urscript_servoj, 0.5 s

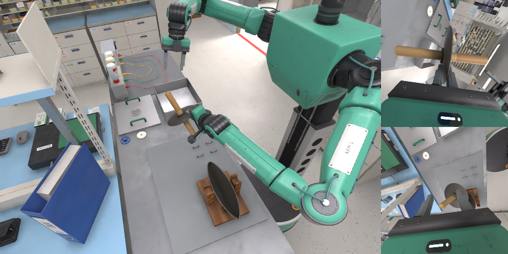R joints 105 55 -88 114 -86 86 159, 565 -238 466, 25 12 -96, -96 19 -23, 60. L joints 61 34 -76 109 -102 27 89, 559 -74 323, 21 -90 -38, 28 -31 91, 10. Torso joints 831. Base. Camera 751 574 942, -20 -67 -72, -94 34 -6
servoj([1.8288, 0.9634, -1.5360, 1.9852, -1.4943, 1.4954, 2.7806]) # right
rq_move(116) # right
servoj([1.0706, 0.5959, -1.3267, 1.9059, -1.7803, 0.4778, 1.5564]) # left
rq_move(231) # left
set_torso([0.831])
set_base([0.000, 0.000, 0.0000])

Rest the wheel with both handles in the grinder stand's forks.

servoj([1.8219, 1.0222, -1.5211, 2.0452, -1.5224, 1.4550, 2.7406]) # right
servoj([1.1305, 0.6976, -1.2805, 2.0680, -1.9614, 0.7858, 2.0449]) # left
rq_move(255) # left
set_base([0.000, 0.000, -0.0002])
